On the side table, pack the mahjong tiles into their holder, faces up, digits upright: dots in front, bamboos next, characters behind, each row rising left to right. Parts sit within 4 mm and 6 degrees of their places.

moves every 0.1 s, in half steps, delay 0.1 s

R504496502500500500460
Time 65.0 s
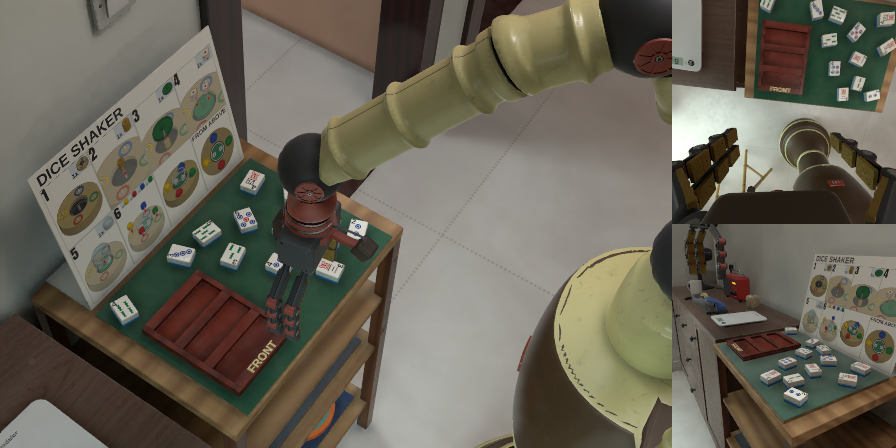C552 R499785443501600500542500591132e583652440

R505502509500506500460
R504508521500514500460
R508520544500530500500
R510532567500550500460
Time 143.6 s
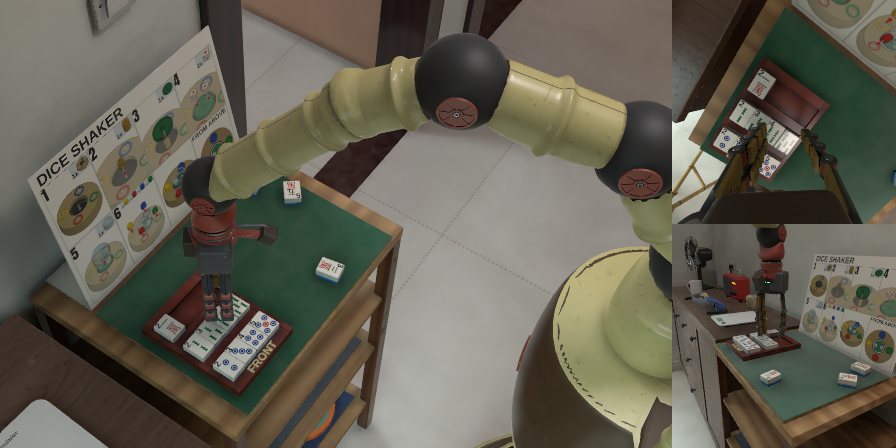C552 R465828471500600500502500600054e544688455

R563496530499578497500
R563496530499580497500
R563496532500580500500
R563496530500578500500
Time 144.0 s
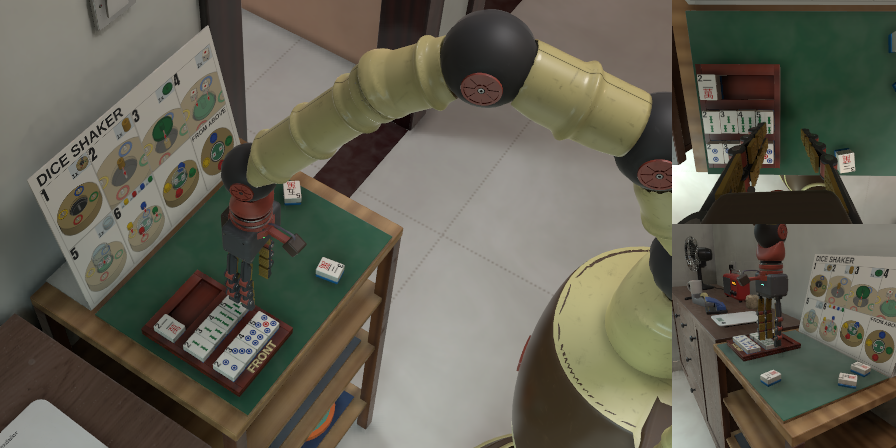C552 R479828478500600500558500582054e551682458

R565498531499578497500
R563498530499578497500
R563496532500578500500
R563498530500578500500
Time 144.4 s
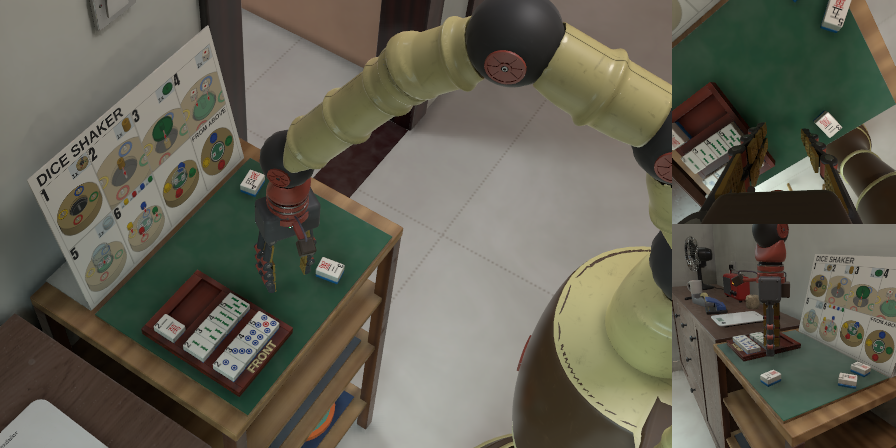C552 R492827484500600500594500535054e557678462

R561500529500576500500
R555504525501566498500
R542506519501554498500
R529508514500538500500
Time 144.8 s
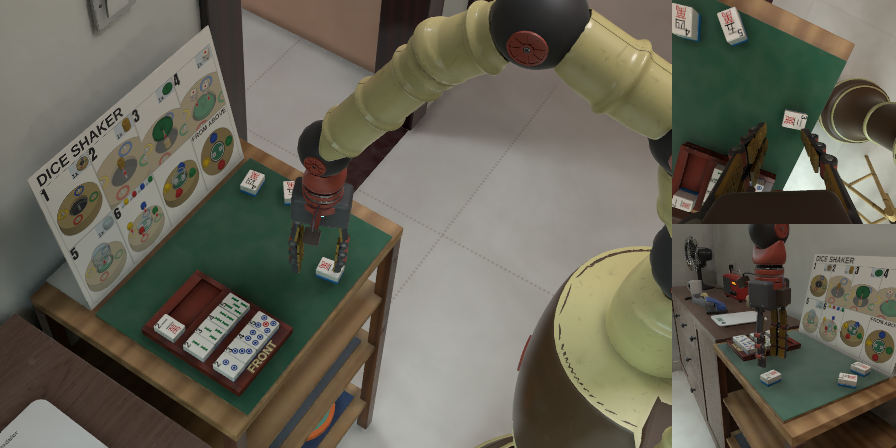C552 R505828490499600500598501480054e563675465

R516510509500522500500
R509506504
hold
R503496499500500500500
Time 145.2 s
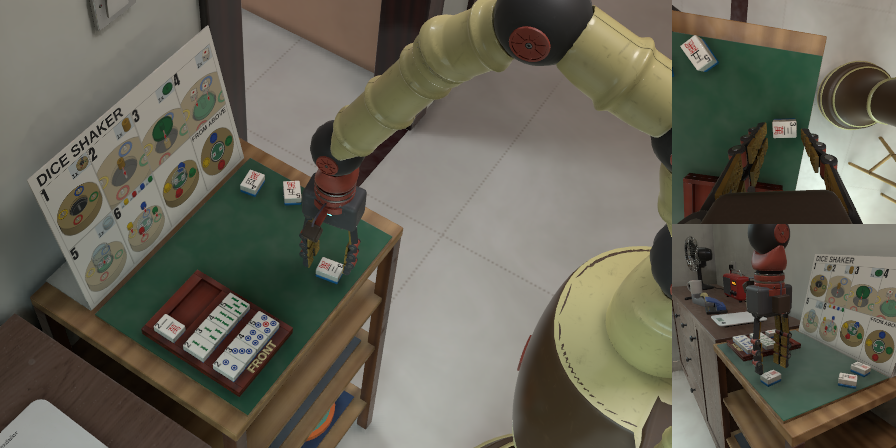C552 R508831492500600500592500461054e564675467

hold
R502498501
R504506502
R504516500
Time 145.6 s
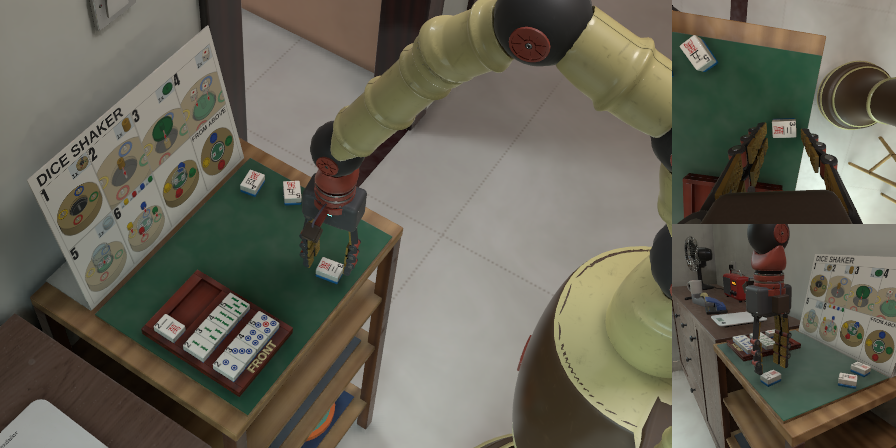C552 R508830492500600500592500461054e564675467

R504522500
R502522501500500500482
R500514500
R502504501
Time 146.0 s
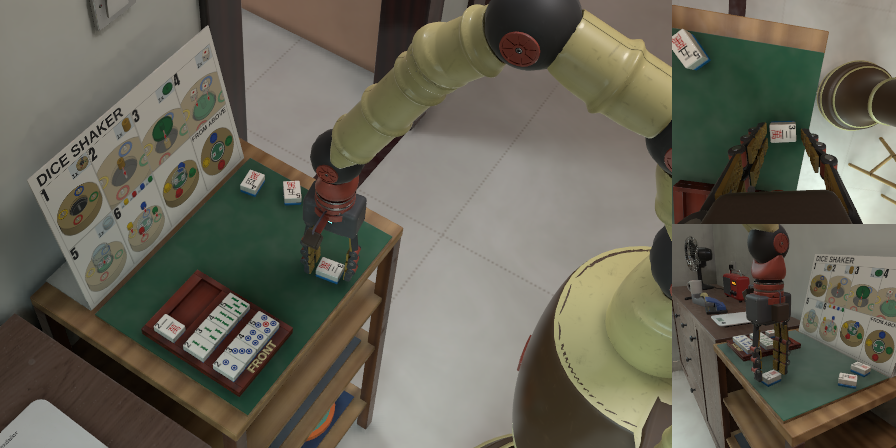C552 R509835492500600500592500461054e562678468

hold
hold
hold
R502498501
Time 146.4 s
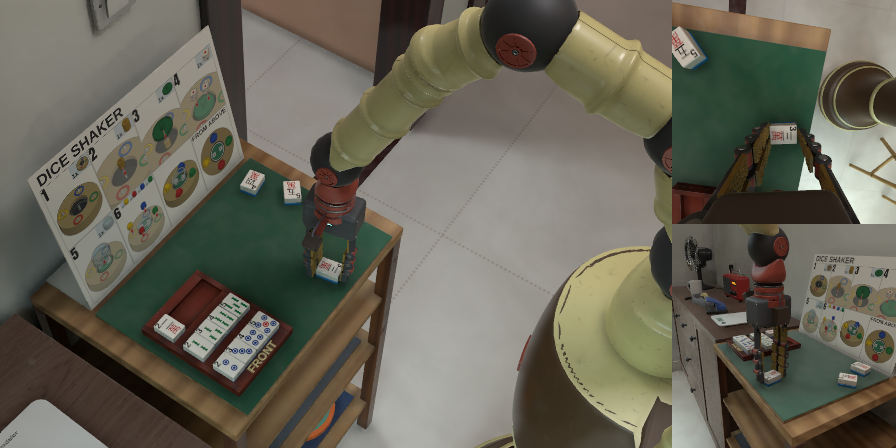C552 R509836492500600500592500461042e561679468

hold
R502498501500500500493
R502498501500500500504
hold
hold
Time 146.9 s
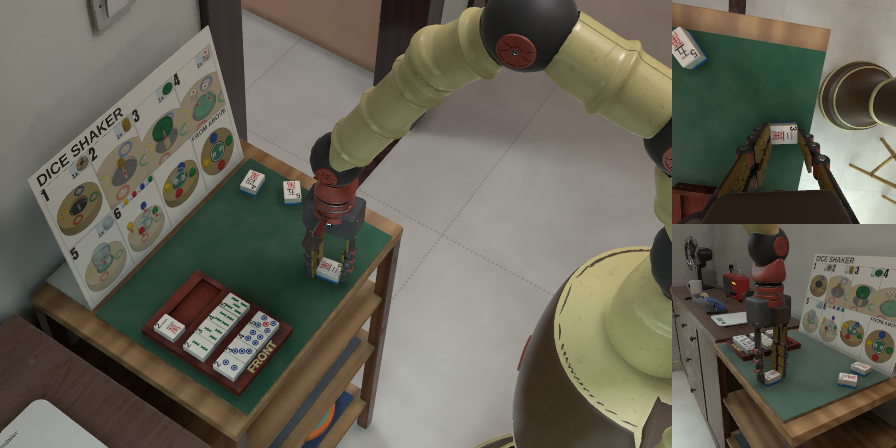C552 R509836492500600500592500461041e561679468

R502482501
R500464500500496500500
R489446495500472500500
R474442489500444500500
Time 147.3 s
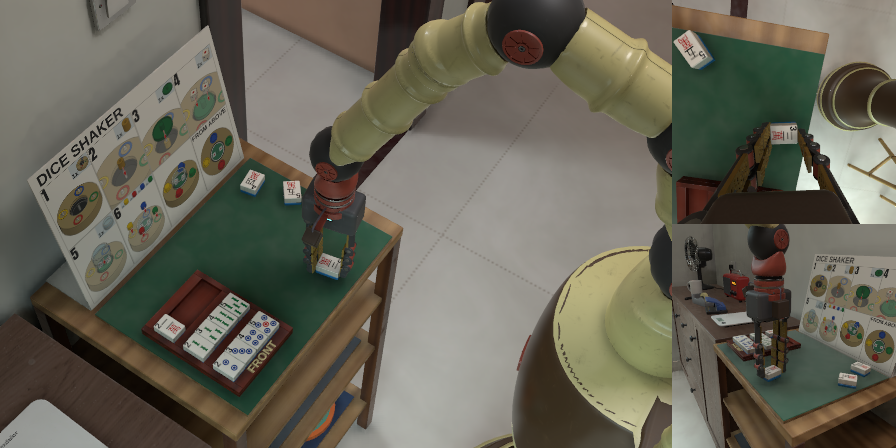C552 R508832492500600500594500465041e563677467

R459460483500428500500
R448482479500422500500
R444494477500420500500
R442496478500420500500
